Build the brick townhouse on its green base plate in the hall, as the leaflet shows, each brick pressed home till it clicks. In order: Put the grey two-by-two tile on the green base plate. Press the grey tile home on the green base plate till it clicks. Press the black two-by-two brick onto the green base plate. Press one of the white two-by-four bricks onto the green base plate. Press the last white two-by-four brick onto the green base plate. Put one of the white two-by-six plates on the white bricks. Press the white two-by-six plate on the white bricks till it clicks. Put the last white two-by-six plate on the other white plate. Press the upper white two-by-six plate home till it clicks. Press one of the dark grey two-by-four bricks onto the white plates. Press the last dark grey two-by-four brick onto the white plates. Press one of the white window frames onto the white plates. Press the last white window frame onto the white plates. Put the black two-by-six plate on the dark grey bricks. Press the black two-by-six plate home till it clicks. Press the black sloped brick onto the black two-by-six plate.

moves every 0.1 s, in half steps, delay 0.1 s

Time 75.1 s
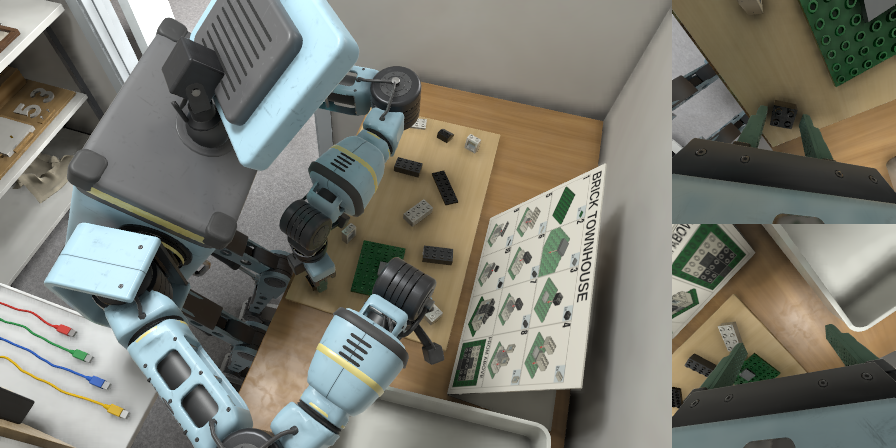C558 R516719323500600500429500429110e465677266 L479743365500600500550500414046e521676427

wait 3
L500500500500500500460
L500500500500500500460
L500500500500500500460
hold
hold
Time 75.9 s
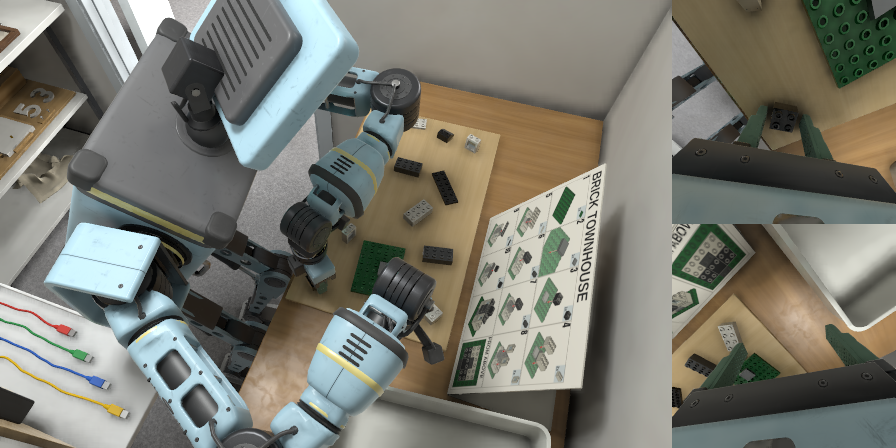C558 R516719323500600500429500429110e465677266 L479744365500600500550500414042e521677427

L500500500500500500465
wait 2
L500494500
L500486500
L512466503500510500500
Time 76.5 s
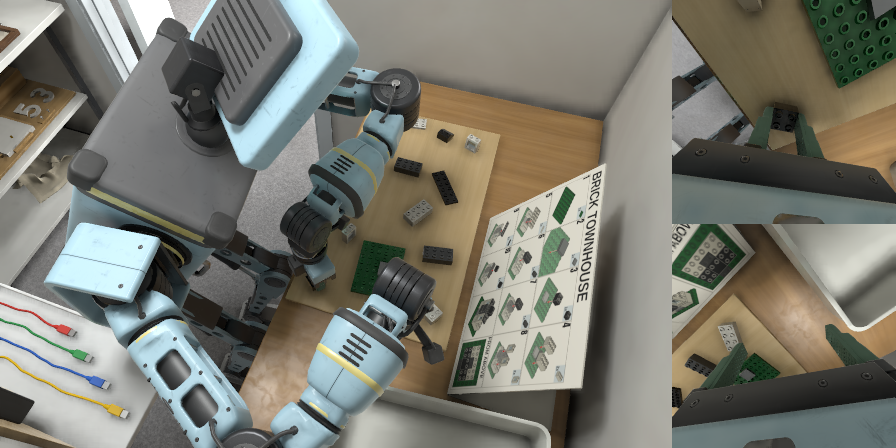C558 R516719323500600500429500429110e465677266 L479744365500600500550500414031e521676427

L532442507500532500500
L555434515502548501500
L575446519502552501500
L586476522500552500500
